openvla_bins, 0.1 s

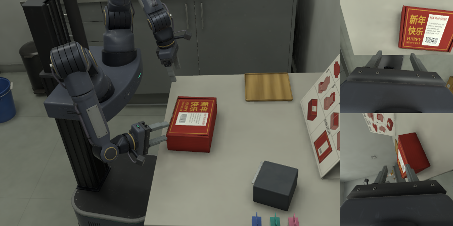R -21 64 1461, 83 -25 50, -11 81 57, 50. L 22 -159 1647, 27 78 57, -20 62 -76, 80. Base. Camera 1885, -10 -79 -61

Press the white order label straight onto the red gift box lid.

done
